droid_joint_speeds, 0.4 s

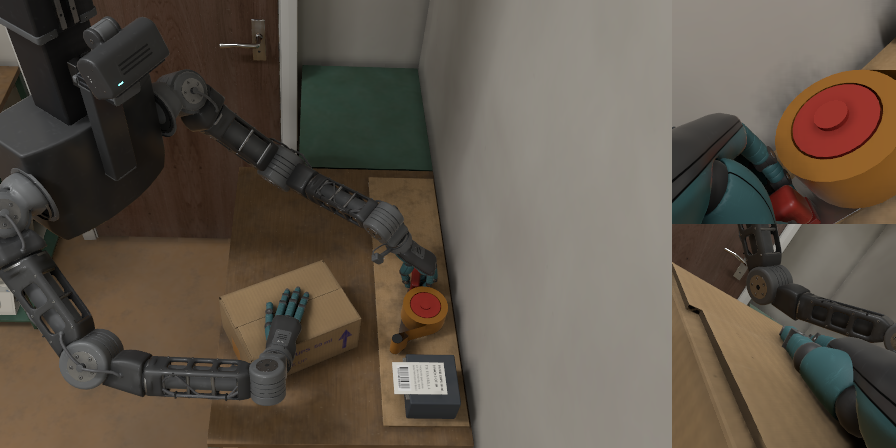R joints 49 13 -47 63 104 -85 -83, 520 31 68, -18 41 -89, -36 82 45, 30, tips 55 104 74, 27 144 97, 5 153 102, -18 145 97. L joints 35 25 -18 78 11 -76 35, 676 360 35, 0 0 -100, -91 -41 0, 16, tips 16 -30 124, 21 -61 125, 4 -60 125, -12 -59 122. Torso joints 362. Base. Camera 1036 -591 1398, -35 55 -76, 81 58 5

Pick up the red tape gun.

[0.01, -0.01, 0.00, -0.01, 0.00, 0.00, -0.01, 0.71, -0.004, 0.001, 0.001, 0.000, 0.000, 0.000, 0.000, 0.000, 0.000, 0.000, -0.003, 0.001, 0.15, 0.00, -0.15, 0.00, -0.12, -0.21, -0.09, 0.99, 0.000, 0.000, 0.000, 0.000, 0.000, 0.000, 0.000, 0.000, 0.000, 0.000, 0.000, 0.000, 0.000, 0.000, 0.000, 0.000]
